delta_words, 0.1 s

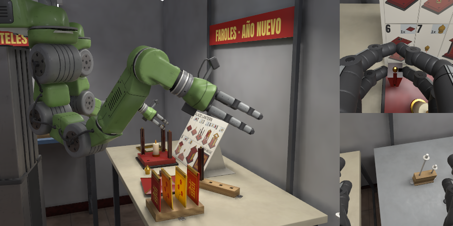R 166 138 756, 86 50 13, 15 -1 -99, 126, tips 18 -74 147, 18 74 147, -18 74 147, -18 -74 147. L -38 378 1832, 73 65 23, 30 0 -95, 0, tips 18 6 146, 18 -7 146, -18 -18 147, -18 15 146. Base. Camera 576, 0 17 99, 100 2 0

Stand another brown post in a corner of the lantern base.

R right 0 tipaway 0i500500500m500500500 L down 7 tipaway 0t500498499i500504498m500504499r500496499
